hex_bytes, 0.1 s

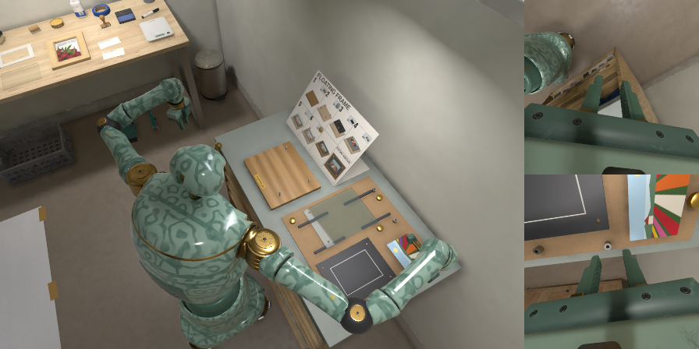R 476 1095 300, 2 100 -2, 84 -1 54, 34. L -374 1076 973, 1 100 1, 36 -1 93, 28. Base. Camera 1201, -2 84 55, 100 2 0

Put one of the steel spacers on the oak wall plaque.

7EE7E781781881D851B1C800800800800800800BFA800800800
